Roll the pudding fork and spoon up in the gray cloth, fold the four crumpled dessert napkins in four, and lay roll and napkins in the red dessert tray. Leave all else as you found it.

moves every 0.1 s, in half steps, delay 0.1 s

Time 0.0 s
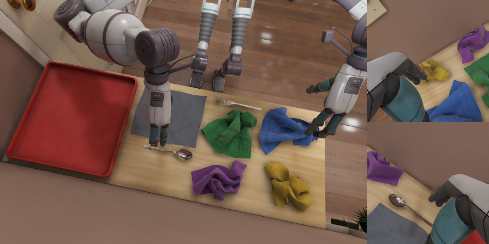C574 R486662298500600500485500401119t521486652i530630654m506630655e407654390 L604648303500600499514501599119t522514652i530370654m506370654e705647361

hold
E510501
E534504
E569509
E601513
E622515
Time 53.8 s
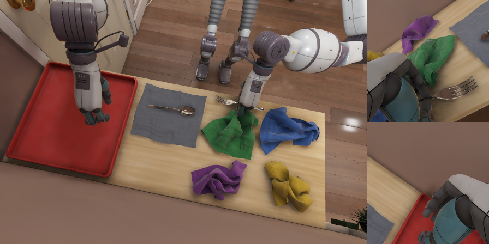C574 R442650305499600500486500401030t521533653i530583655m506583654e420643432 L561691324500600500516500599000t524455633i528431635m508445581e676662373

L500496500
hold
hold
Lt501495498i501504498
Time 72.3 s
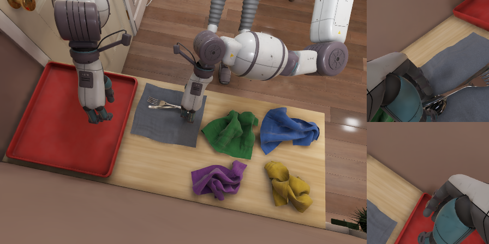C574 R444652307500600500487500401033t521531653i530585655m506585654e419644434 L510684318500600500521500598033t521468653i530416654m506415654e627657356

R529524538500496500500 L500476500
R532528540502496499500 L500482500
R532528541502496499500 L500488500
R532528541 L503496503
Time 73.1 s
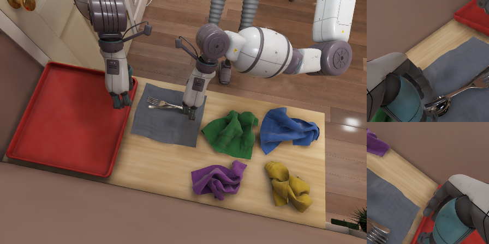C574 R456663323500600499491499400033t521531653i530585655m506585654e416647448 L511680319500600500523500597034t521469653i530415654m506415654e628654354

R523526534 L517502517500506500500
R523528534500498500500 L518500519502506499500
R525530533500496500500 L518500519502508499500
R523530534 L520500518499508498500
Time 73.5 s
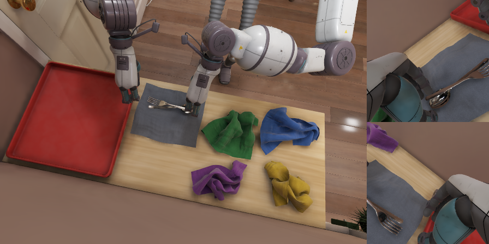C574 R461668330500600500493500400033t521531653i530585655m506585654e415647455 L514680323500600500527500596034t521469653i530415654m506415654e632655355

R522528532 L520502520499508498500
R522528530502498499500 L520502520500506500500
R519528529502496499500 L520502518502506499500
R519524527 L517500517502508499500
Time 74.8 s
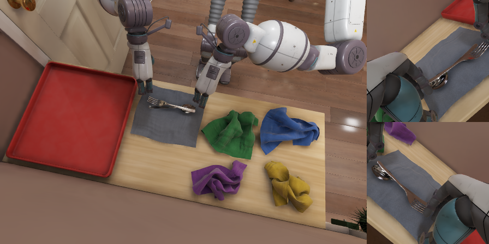C574 R469680342500600500496500400033t521531653i530585655m506585654e414647467 L522680330501600500537500593034t521469653i530415654m506415654e643656357

R499506498 L499506498
R499512498 L499512498
R499520496 L501518497
R499522496 L501522496501502502500
R501522496499500498500 L501524496
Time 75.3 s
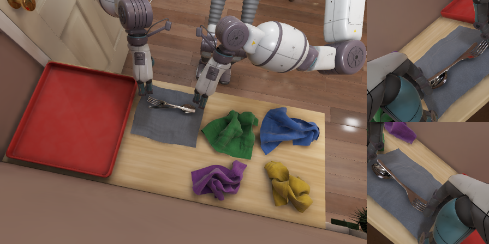C574 R469682342500600500496500400033t521531653i530585655m506585654e414648467 L522682330501600500537500593034t521469653i530415654m506415654e644657357

R501522496 L499524496
R499520496 L499520498
R499518498 L499516498
L499508498
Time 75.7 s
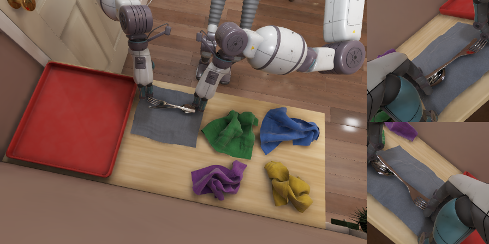C574 R469687341500600500496500400033t521531653i530585655m506585654e415650468 L522687329500600500538500593034t521469653i530415654m506415654e645659359

hold
R500500500
hold
hold
hold
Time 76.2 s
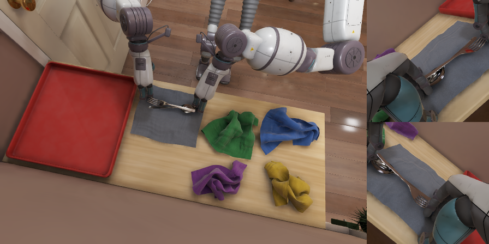C574 R469688341500600500496500400033t521531653i530585655m506585654e416651468 L522688329500600500538500593034t521469653i530415654m506415654e645659359

R500502500 L500504500
R500506500 L500506500
R500508500 L500506500
R500506500 L500506500
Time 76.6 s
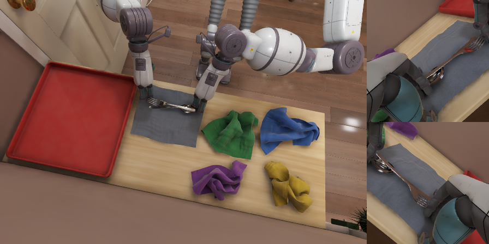C574 R469689341500600500496500400033t521531653i530585655m506585654e416651468 L522688329500600500538500593034t521469653i530415654m506415654e645660360

R500506500 L500506500
L500506500
L500506500
Rt500501500 L499508498i500499500
R499506498t501509498i500495499m500497499 L499506498t501494500i500503500m500502500
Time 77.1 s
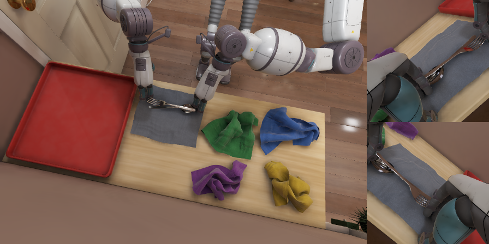C574 R469689341500600500496500400033t521531653i530585654m506585654e416651468 L522689329499600500538500593034t521469653i530415654m506415654e645660360

R501506496t502518496i500489497m500495498 L499506496t502484497i500509498m500504499
Rt503525493i500484496m500492498 Lt502475493i500514496m500507497
R499504496t502520494i500487496m500493498 L499506496t502477493i500515496m500508498
R499502496i500491498m500494499 L499504496
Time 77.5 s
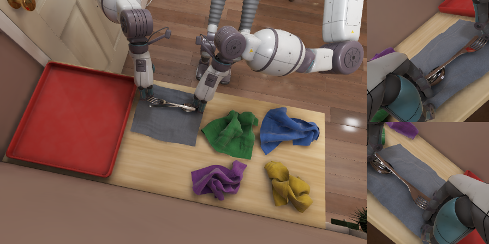C574 R469689340500600500496500400005t523550648i530572651m506579652e416652468 L522690328500600500538500593008t523451649i530426652m506420652e645660360

R501502496t500506499i500495499m500495500 L499502496i500505499m500505500
R500500500t498482506i500510504m500504503 L500500500t501493498i499506499m500504500
Rt498484506i500507504m500502503 Lt501492498i499508499m500504500
Rt499494503i500503502m500501502 Lt501491498i499509498m500504500
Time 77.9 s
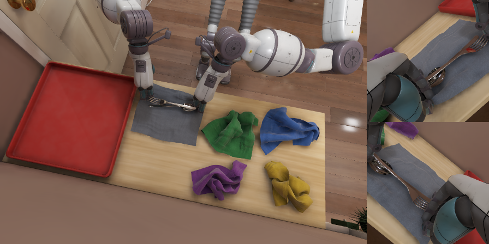C574 R469689340500600500496500400005t523548650i530573653m506575653e416652467 L522690328500600500538500593000t523447648i530428652m506426652e645660360

Rt501514497i500492498m500495499 Lt501489497i500510497m500504500
Rt502525492i499486495m500492497 Lt501488496i500511496m500504499
Rt499494501i500503501m500501500 Li500512496m500503499
Rt499485504i500508503m499505502 Lt500494499i500508498m500500501
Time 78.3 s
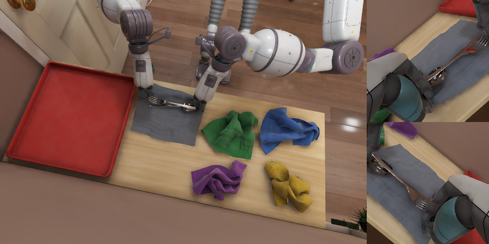C574 R469689340500600500496500400000t522555649i530569652m506571652e416652467 L522689328500600500538500593000t523447649i530428653m506431651e645660360

Ri500510503 Lt500499500i500505499m500498502
Ri500509502 Lt499502501i500503499m500497502
Rt500494501 Lt499503501i500502500
Ri500506501 Lt499504502
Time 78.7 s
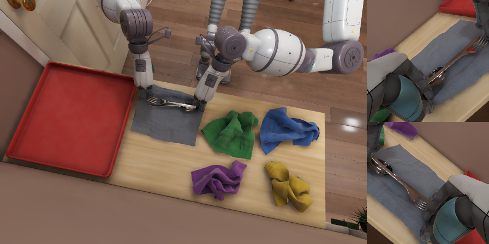C574 R469689340500600500496500400014t522542653i530576654m505576654e416652467 L522689328500600500538500593000t522449650i530429653m506429653e645660360

Rt500494501m501502501 Lt500504502i500500501m500499501
R500504500 Lt500498499i500503499m500501500
R500500500 Lt501487496i500508497m500504499
R499498498i501503501 Lt502480492i500513495m500507497
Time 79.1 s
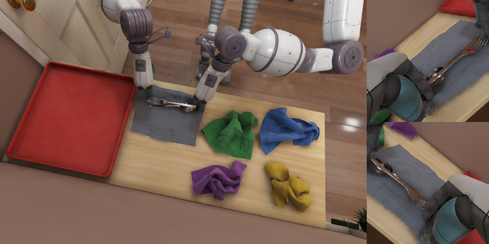C574 R469689340500600500496500400018t522539653i530578655m506577655e416652467 L522689328500600500538500593000t522450651i530431653m506429653e645660360

R499496498
R500496500t500496500i501503500m500504499 Lt502481492i499513495
R501496502498500501500t500495499i500504499m499506499
R501500504t500495499i499504499m499507499
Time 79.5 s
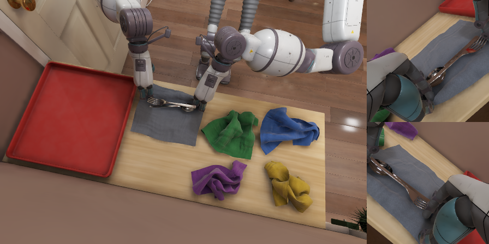C574 R469688340500600500496500400025t521535654i531582655m506580655e416652467 L522689328500600500538500593000t521448651i530431653m506435651e645660360

R502500506496500499500 Li500514495
R502500506496500499500t500498500m500502500 Li500514495m501502500
R502500506494500500500
R501500504
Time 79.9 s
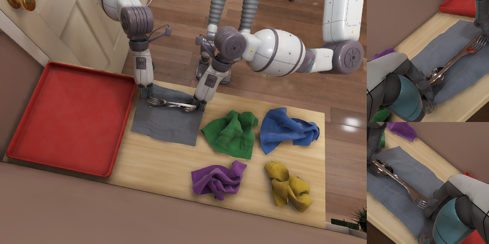C574 R470688341500600497496497400033t521531653i529585654m505585654e416651469 L522689328500600500538500593000t521448651i530431653m506435652e645660360

R501502504496500501500 Li499514495m500503499
R501502502
R501506502 Lt503481493
Lt503480492
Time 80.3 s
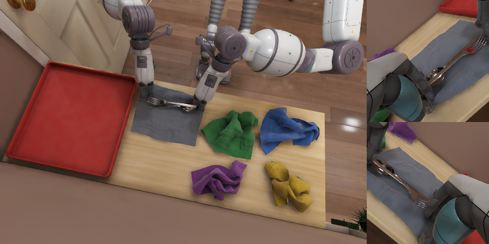C574 R470688342500600495496495400034t521530653i529585654m506585654e415651471 L522689328499600500538500593000t521449651i530432654m506435652e645660360

hold
Li499515494
hold
hold
hold
hold
R499504498
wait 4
R499506498
R499508498t501501501
hold
hold
hold
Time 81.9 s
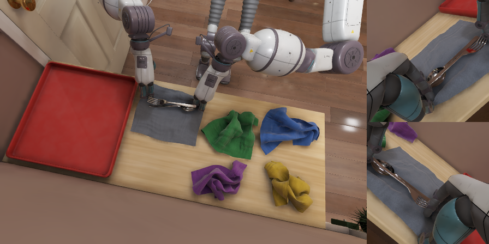C574 R470688342500600495496495400034t521531654i529585654m506585654e416651471 L522689328500600500538500593000t521449651i530432654m506435652e645660360

R500508500
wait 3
R499506498t501500499
hold
hold
Rt501500500
hold
hold
Rt500503500i500497500m500497500
Rt500504500i500496500m500496500
Ri500496500m500496500
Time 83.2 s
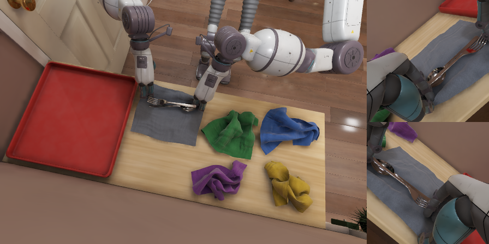C574 R470688342500600495496495400032t521531653i529584654m506584654e416651471 L522689328500600500538500593000t521449651i530432654m506435652e645660360

R499506498t500505500i500496500m500496500
Rt500505500i500496500m500496500
Rt500505500i500496500m500496500
Rt500506500i500495500m500496500
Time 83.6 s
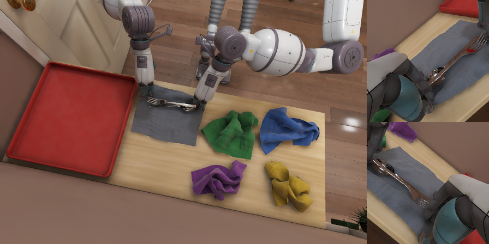C574 R470688342500600495496495400025t521533654i529579654m506579654e416651471 L522689328500600500538500593000t521449651i530432654m506435652e645660360

Rt500506499i500495500m500496500
Rt500507499i500495500m500496500
Rt500507499i500495500m500495500
Rt500505500i500495500m500495500
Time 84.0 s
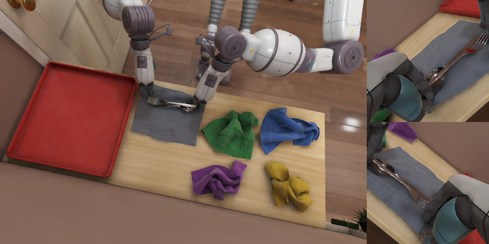C574 R470688342500600495496495400015t521538653i529573655m506574654e416651471 L522689328500600500538500593000t521449651i530432654m506435652e645660360

Rt500505500i500495500m500495500
Rt500505500i500495500m500495500
Rt500506500i500495500m500495500
Rt500507500i500495500m500495500
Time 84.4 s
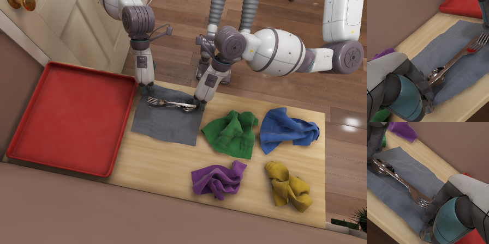C574 R470688342500600495496495400006t521541654i529567655m506568654e416651471 L522689328500600500538500593000t521449651i530432654m506435652e645660360

R499508498t500507499i500494499m500495500
Rt500508499m500495500
Rt500508499m500496500
hold
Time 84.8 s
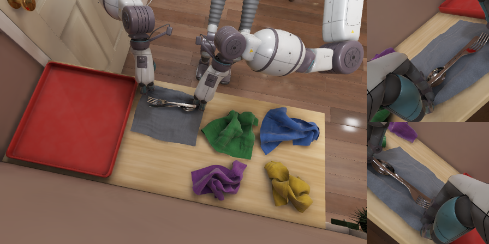C574 R470688342500600495496495400000t521546654i529562654m506562655e416651471 L522689328500600500538500593000t521449651i530432654m506435652e645660360

R499506498t501507499
Rt501508499
Rt501512496i500494498m500497498
R499508498t502521492i500488495m501494496
